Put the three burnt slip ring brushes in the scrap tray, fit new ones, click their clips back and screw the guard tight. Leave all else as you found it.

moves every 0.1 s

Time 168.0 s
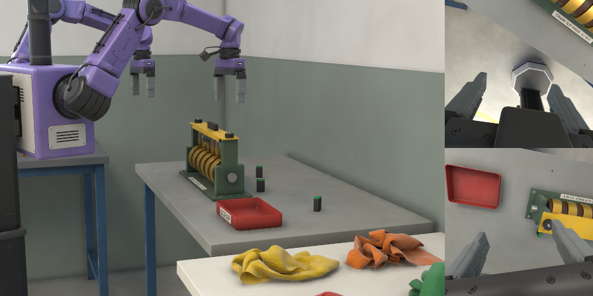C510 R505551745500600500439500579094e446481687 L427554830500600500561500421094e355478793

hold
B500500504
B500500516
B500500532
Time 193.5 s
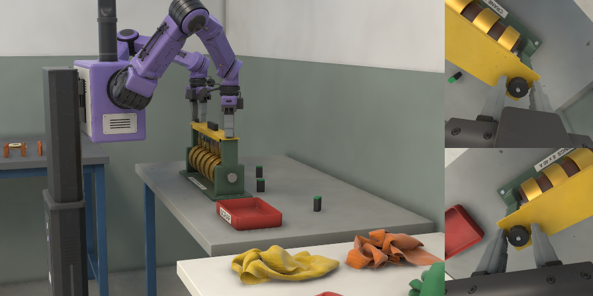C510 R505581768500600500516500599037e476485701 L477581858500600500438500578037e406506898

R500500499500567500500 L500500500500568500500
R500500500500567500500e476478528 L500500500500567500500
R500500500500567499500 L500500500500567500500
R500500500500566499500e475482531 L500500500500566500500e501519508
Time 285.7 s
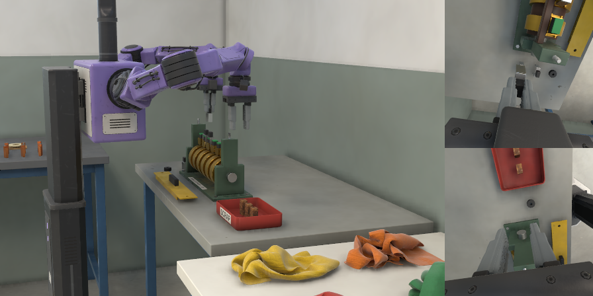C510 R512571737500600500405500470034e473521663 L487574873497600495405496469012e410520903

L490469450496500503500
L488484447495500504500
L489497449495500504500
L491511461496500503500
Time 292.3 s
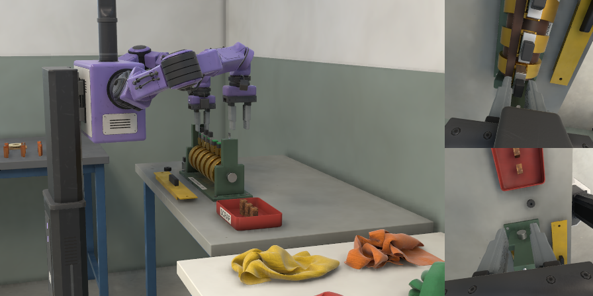C510 R512571737500600500405500470034e473521663 L481589846500600500405500470023e417522900

hold
hold
L500496500
L500488500
L498476502
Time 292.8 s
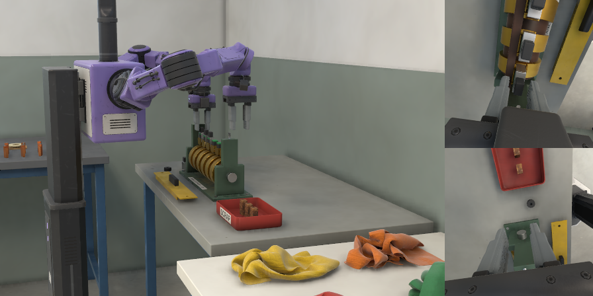C510 R512571737500600500405500470034e473521663 L481587846500600500405500470029e417521900

L496465506
L490462516
L484469528e470497509
L478483538e462509514
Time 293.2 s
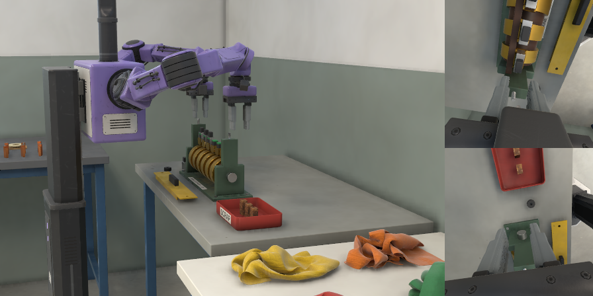C510 R512571737500600500405500470034e473521663 L478575851501600500405501470029e410517901

L475499543
L475517542
L478534537
L482547531
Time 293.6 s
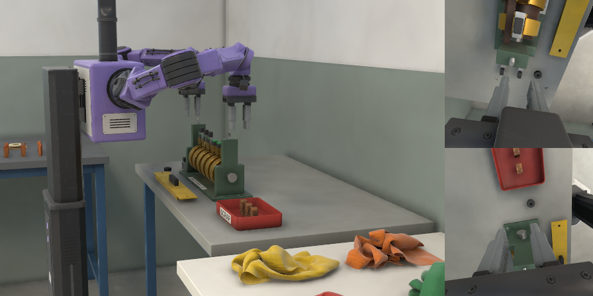C510 R512571737500600500405500470034e473521663 L470579866501600499405501470029e396524906

L485554526
L487557523
L488558520
L489557518
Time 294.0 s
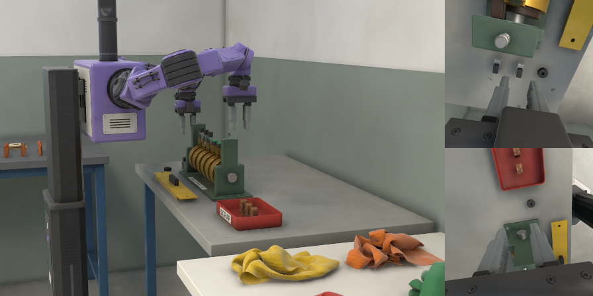C510 R512571737500600500405500470034e473521663 L465598874500600500405500470029e389533908

L490552515e492518501
L492543512e493514501
L495530509e498511500
L497518506
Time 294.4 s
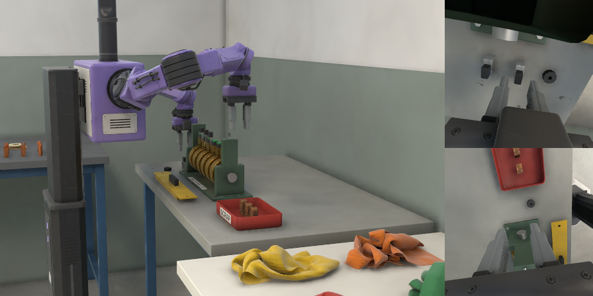C510 R512571737500600500405500470034e473521663 L462615879500600500405500470029e387538909

hold
hold
hold
L500505500
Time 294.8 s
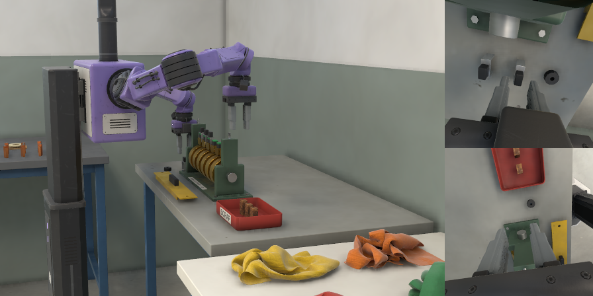C510 R512571737500600500405500470034e473521663 L462617880500600500405500470029e386538909

L500511500
L500516500
L500517500
L500515500
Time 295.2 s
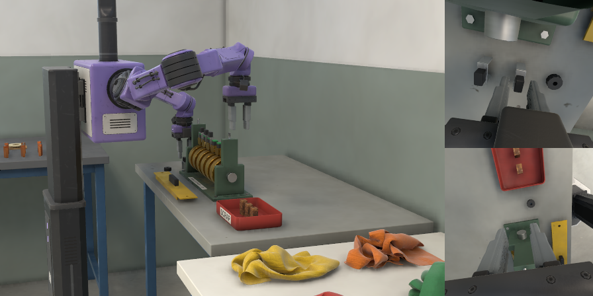C510 R512571737500600500405500470034e473521663 L462621880500600500405500470029e388539909

L499511500
hold
L500502500
hold
